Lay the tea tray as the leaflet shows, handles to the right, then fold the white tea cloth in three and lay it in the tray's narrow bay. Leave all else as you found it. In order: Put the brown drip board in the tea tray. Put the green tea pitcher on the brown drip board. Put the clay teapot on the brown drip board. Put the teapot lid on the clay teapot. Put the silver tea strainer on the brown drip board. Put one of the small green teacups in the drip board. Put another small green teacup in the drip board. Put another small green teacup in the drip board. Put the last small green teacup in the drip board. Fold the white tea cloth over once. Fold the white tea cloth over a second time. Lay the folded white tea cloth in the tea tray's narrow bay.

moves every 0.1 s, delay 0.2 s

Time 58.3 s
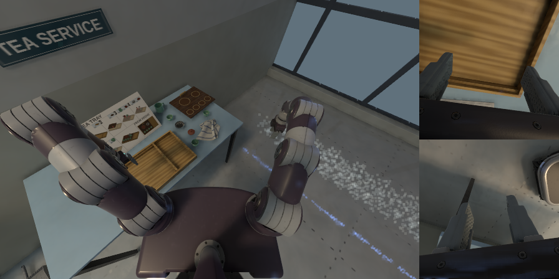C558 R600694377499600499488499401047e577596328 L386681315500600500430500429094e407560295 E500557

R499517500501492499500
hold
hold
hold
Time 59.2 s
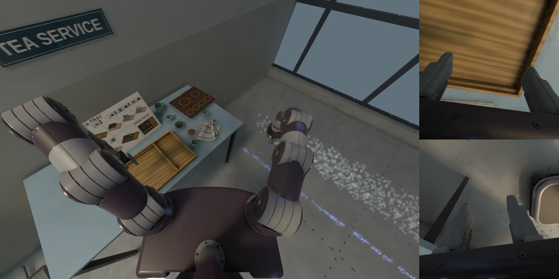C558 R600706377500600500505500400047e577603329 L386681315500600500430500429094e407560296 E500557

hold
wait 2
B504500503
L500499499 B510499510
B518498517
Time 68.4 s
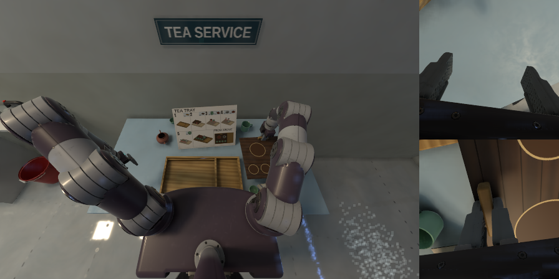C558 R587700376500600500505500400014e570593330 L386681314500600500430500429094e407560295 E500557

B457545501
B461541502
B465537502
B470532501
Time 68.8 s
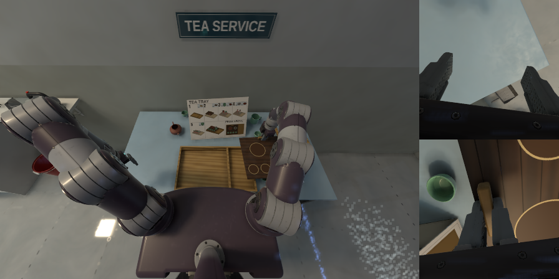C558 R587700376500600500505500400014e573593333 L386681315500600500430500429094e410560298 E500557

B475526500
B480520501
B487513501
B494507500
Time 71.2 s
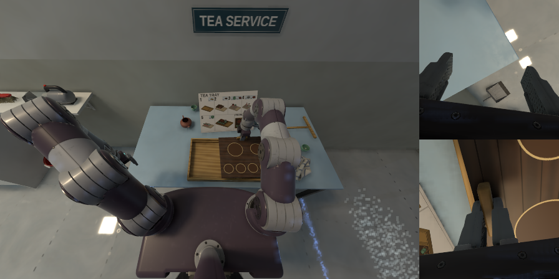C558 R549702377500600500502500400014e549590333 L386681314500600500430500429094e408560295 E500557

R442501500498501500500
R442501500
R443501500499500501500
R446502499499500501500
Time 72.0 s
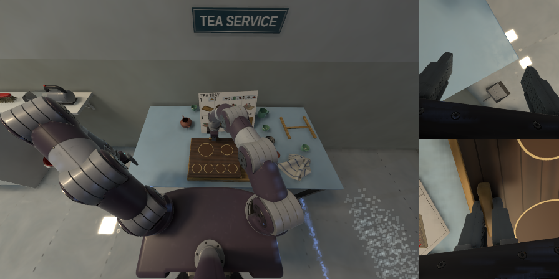C558 R504708379501600500499500400014e520601332 L387681314500600500430500429094e408560295 E500557

R501498498
hold
R502498498
R505500499497500499500
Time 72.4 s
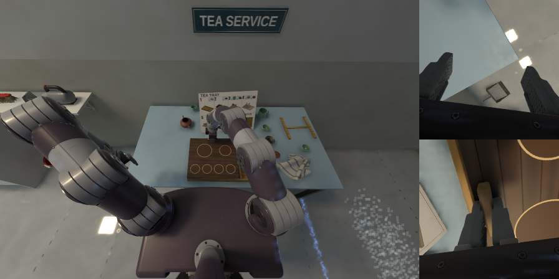C558 R503709379500600500499500400014e519602332 L387681314500600500430500429094e408560295 E500557

R508502501496500498500
R510504502496501497500
R510504502496501498500
R509506500496501498500
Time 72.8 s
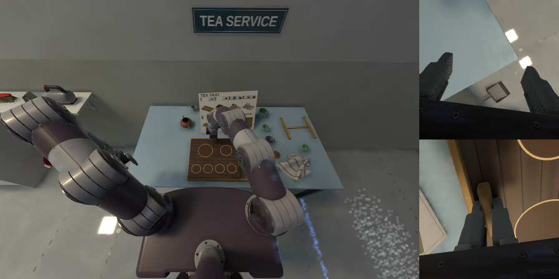C558 R505710379502600497499497400014e519604332 L387681314500600500430500429094e408560295 E500557

R506507500497500498500
R503509499497500499500
R500508500
R497504502
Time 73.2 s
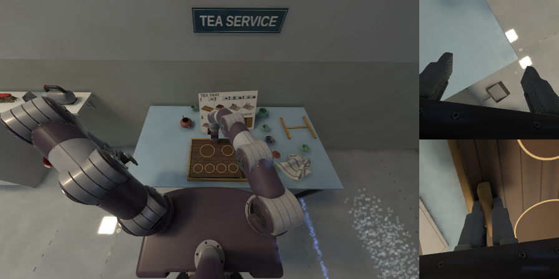C558 R507714380505600494498494400014e520610333 L387681314500600500430500429094e408560295 E500557

R496500501
R497499501499500502500
R499501500500500503500
R501502500501500503500
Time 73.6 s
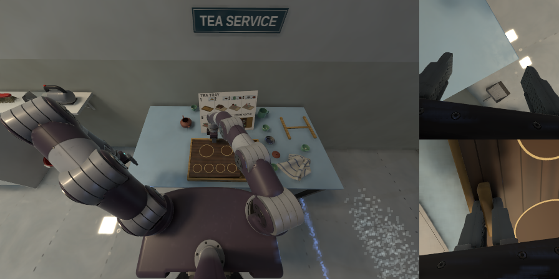C558 R506716381505600493498493400014e520615333 L387681314500600500430500429094e408560295 E500557

R501502499502500503500
R501501498502500502500
R502502497503500501510
R502501497501499501504
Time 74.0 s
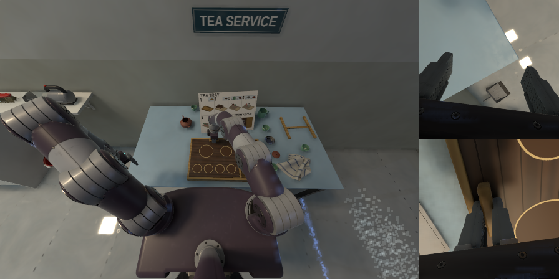C558 R506718382501600498498498400014e521615334 L387681315500600500430500429094e408560296 E500557

hold
R501501498499500500500
hold
hold
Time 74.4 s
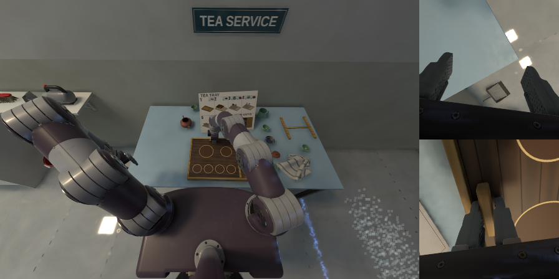C558 R506718381500600500499500400018e521613333 L387681314500600500430500429094e408560295 E500557

hold
hold
hold
R501486498
R502472498500500500503
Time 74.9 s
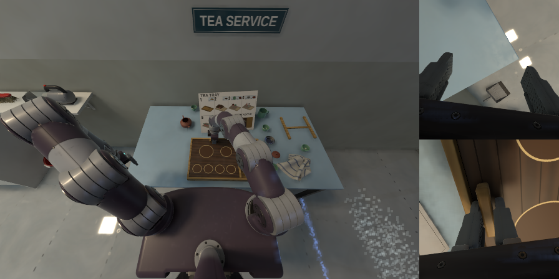C558 R506719381500600500498500400018e521613333 L387681314500600500430500429094e408560295 E500557

R507461499
R516459499500498500513
R535471501500496500500
R554487502500495500513
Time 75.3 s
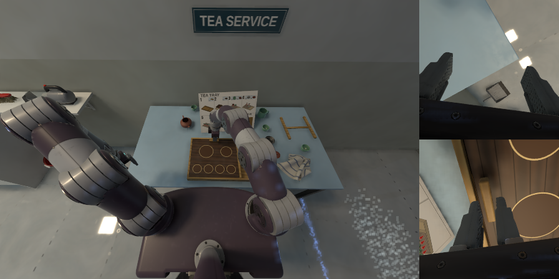C558 R508706381500600500499500400033e522603333 L387681314500600500430500429094e408560295 E500557

R563496502500494500500
R564499502499494500514
R564499502500494499500
R564499501500493499513
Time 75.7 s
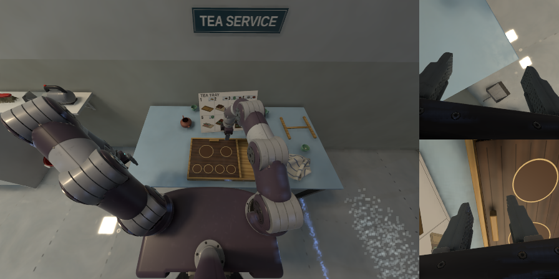C558 R529701382499600500507500400060e533594333 L387681314500600500430500429094e408560295 E500557

R564499501500493499500
R565499502500494499513
R565499502500494499500
R562499501500494499507
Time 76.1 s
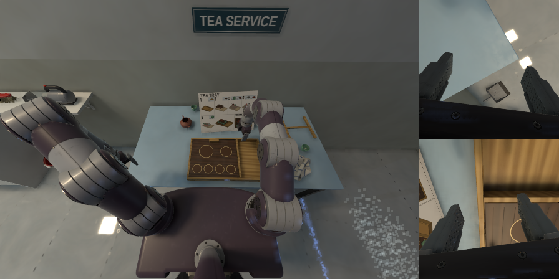C558 R556701383500600500517500401086e550594334 L386681314500600500430500429094e408560295 E500557

R551499501501495499500
R538499501501496499500
R521500500
R508499500
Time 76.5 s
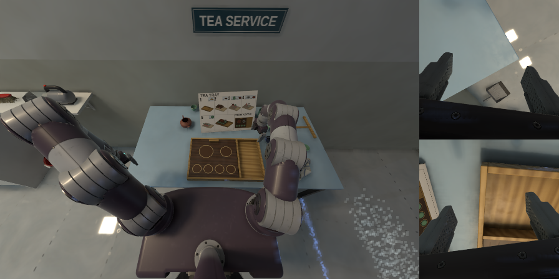C558 R579701384500600500525500403094e564598333 L386681314500600500430500429094e407560295 E500557

hold
R500499499
R500499499500500500500
B505498500
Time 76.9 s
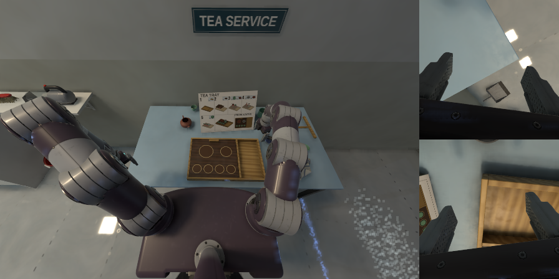C558 R583701384500600500526500403094e567599333 L386681314500600500430500429094e408560295 E500557

B515494500
B526490500
B536486499
B544482499
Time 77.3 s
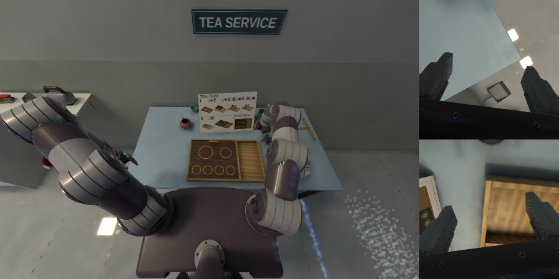C557 R583700385500600501526501403094e567600334 L387681316500600500430501429094e408560297 E500557

B551479499
B556477500
B560476499
B561476499
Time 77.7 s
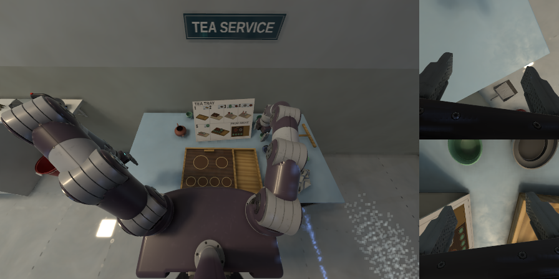C558 R583701385500600500526500403094e566600330 L386681315500600500430500429094e406560293 E500557

B560477499
R500499498 B556478499
B551479499
B545482500
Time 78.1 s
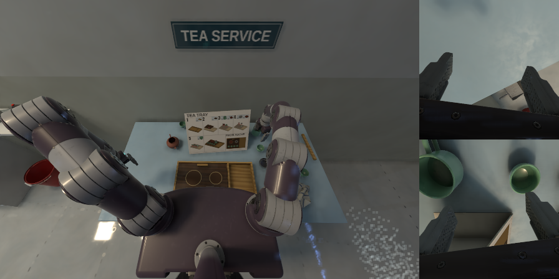C558 R582701384500600500526500403094e565600329 L386681314500600500430500429094e406560292 E500557

B537485500
B528489499
B517493500
hold
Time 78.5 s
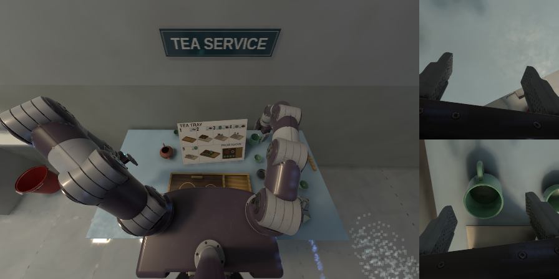C558 R582702383500600500526500403094e566599331 L386681313500600500430500429094e407560294 E500557

hold
hold
hold
hold
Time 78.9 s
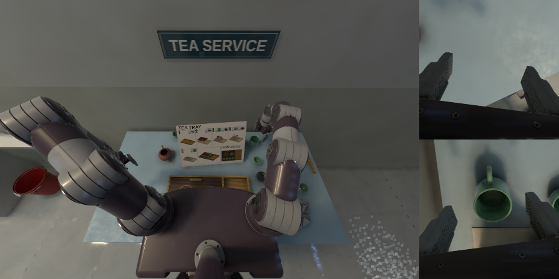C558 R583701384500600500526500403094e567599333 L386681314500600500430500429094e408560295 E500557

hold
hold
hold
hold
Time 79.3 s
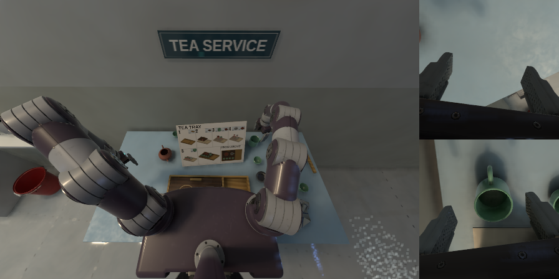C558 R583701384500600500526500403094e567599332 L386681314500600500430500429094e407560295 E500557

hold
R496507497500502500500
R492516496500504500500
R491523495500505500500
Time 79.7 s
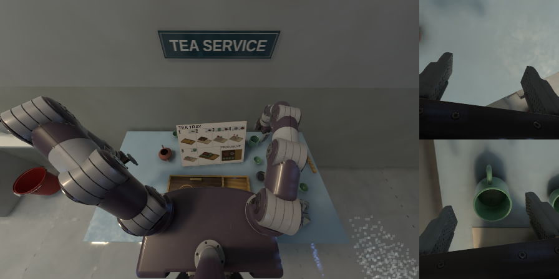C558 R582702384500600500525500403094e566600333 L386681314500600500430500429094e407560296 E500557

R492525495500504500500
R494526495
R497526498501501500500
R498524499
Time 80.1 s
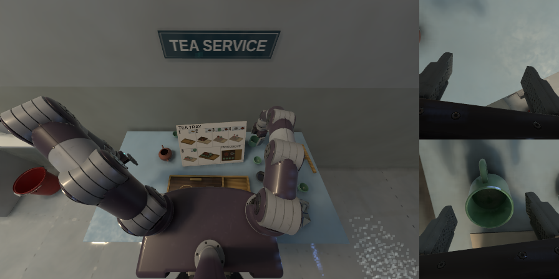C558 R579712382500600499519499402094e565605334 L386681314500600500430500429094e408560295 E500557

R499520499
R499511499
hold
hold
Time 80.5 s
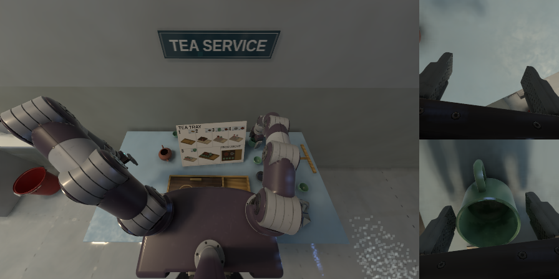C558 R578722382500600500519500402094e565615334 L386681314500600500430500429094e407560295 E500557

hold
hold
R501499499500500500462
hold
hold
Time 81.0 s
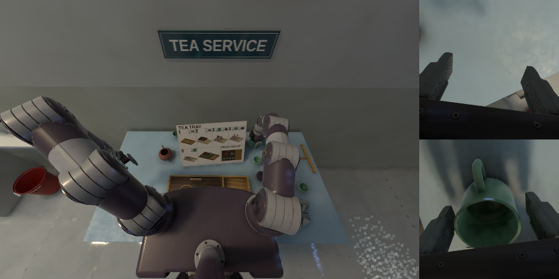C558 R578722382500600500519500402094e564615334 L386681314500600500430500429094e408560295 E500557

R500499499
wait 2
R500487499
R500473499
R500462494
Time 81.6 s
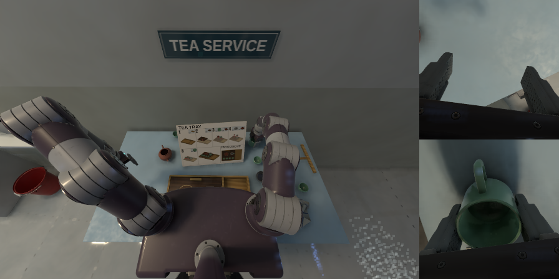C558 R578722382500600500519500402068e564615334 L386681314500600500430500429094e408560295 E500557

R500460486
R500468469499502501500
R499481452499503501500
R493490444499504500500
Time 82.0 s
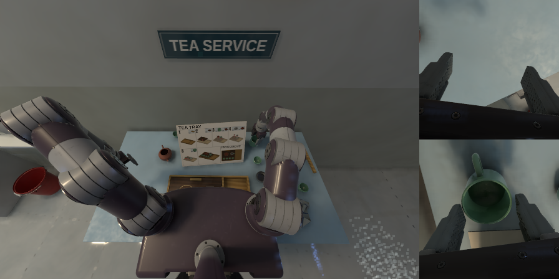C558 R578708380501600501519501402069e564600333 L386681314500600500430500429094e408560295 E500557

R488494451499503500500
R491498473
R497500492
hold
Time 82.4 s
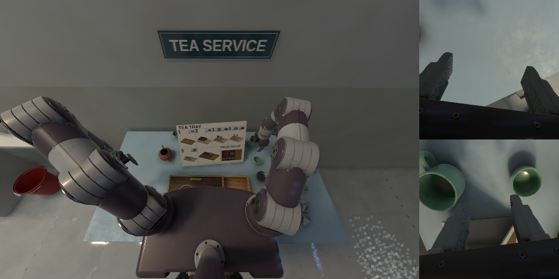C558 R575702360500600501514501401056e564584326 L386681315500600500430500429094e407560296 E500557

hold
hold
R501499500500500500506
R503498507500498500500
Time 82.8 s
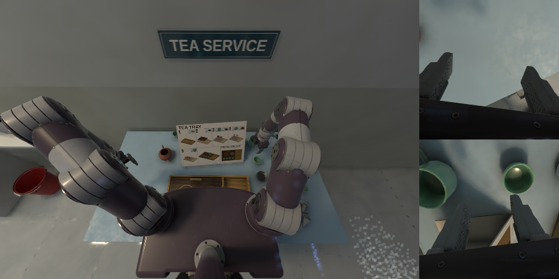C558 R574703358500600500514500401056e564584326 L386681314500600500430500429094e408560295 E500557

R506498516500497500515
R510498527500495500500
R513498536500493500512
R514497539500492500500
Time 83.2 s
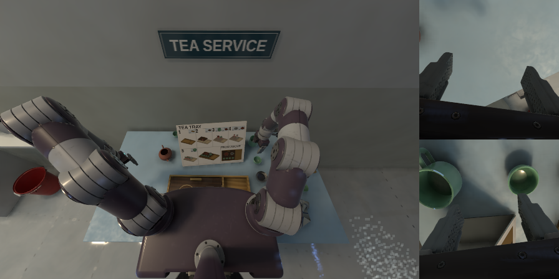C558 R575702362500600500516500401076e565585327 L386681315500600500430500429094e408560296 E500557

R514497537501493500507
R511497530501494500500
R508498521501496500500
R505498511501498500500
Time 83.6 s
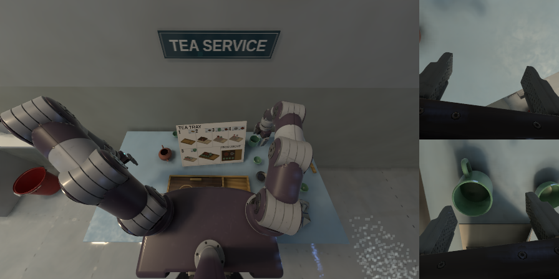C558 R581702377500600499527499404094e566594331 L386681314500600500430500429094e407560295 E500557

R502499503
hold
hold
R496507498
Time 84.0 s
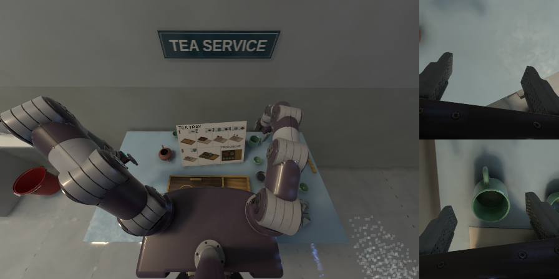C558 R583701384500600500531500405094e567599332 L386681314500600500430500429094e407560295 E500557

R491516497500501500500
R490522496
R491525497500501500500
R494527497
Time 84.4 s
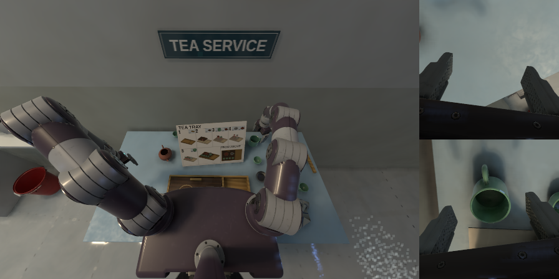C558 R581705383500600500530500405094e566602333 L386681314500600500430500429094e407560296 E500557

R496526497
R498523498
R499519499
R499511499
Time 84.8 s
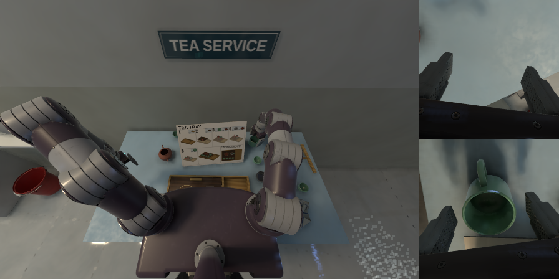C558 R578716382500600499529499404094e565611334 L386681314500600500430500429094e408560295 E500557

hold
hold
R500499499
hold
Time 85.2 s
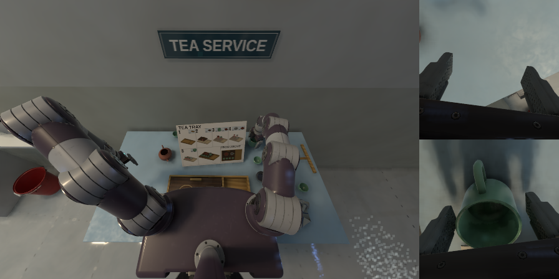C558 R578722382500600500529500404094e565616334 L386681314500600500430500429094e408560295 E500557

R501499499501500500462
R501499499
R500499499500500500500
hold
hold
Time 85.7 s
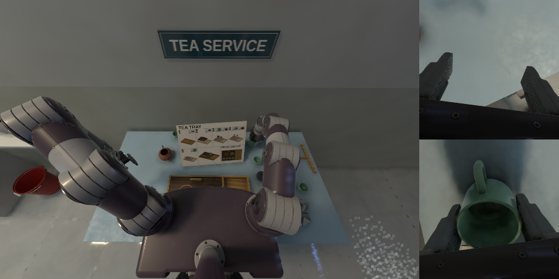C558 R578722382500600501529501404066e565615334 L386681314500600500430500429094e408560295 E500557

hold
R500487499
R500474498
R500463494500501500500
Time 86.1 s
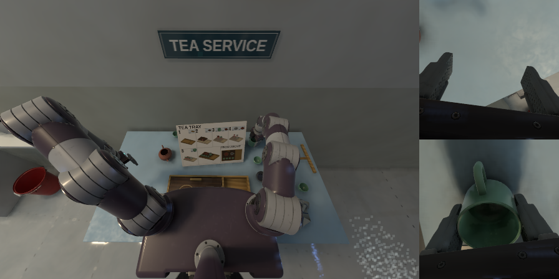C558 R578721382500600500529500404067e564616334 L386681314500600500430500429094e407560295 E500557

R501459486
R501467469499503500500
R499480453499504500500
R492489445499505500500
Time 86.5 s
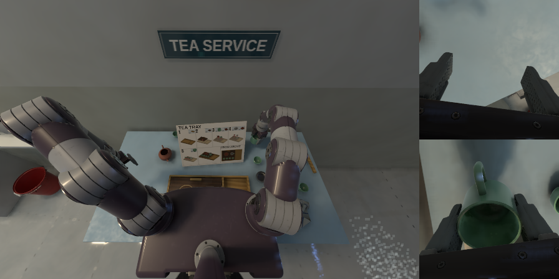C558 R578706378500600501528501404067e565600332 L386681314500600500430500429094e408560295 E500557

R483493444499506501500
R470496450499506501500
R459497457499506500500
R453498462499505500500
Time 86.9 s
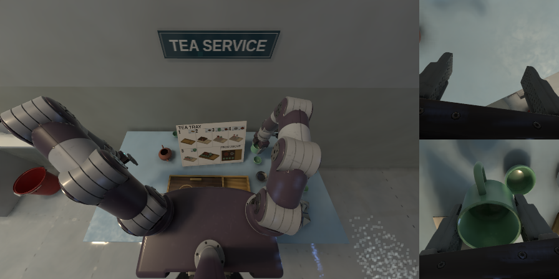C558 R572702356500600501520501402067e564584326 L386681314500600500430500429094e407560296 E500557

R451498464499505501500
R450498465499505501500
R451498465500505501500
R451498465500505501500e461495487 Le499500500
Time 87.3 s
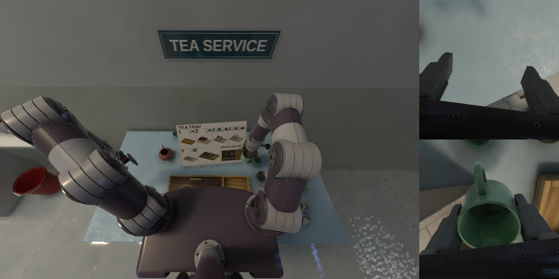C558 R553701340501600500512500401067e552577322 L386681315500600500430500429094e408560296 E500557

R451498465500506501500e458496485
R451497465499506500500e457497478 Le498500501
R453497468499505500500e460498470 Le498500501
R461497474499504501500
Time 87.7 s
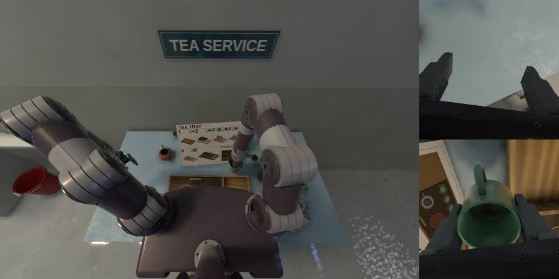C558 R531701325500600501504501400067e535574319 L386681315500600500430500429094e408560296 E500557

R471497481
R485497491500501501500
R495498498
hold
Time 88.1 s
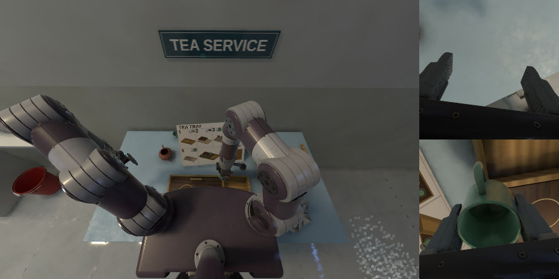C558 R517700316501600500499500400067e521574309 L387681315500600500430500429094e408559297 E500557

hold
hold
R501499498
B497503500
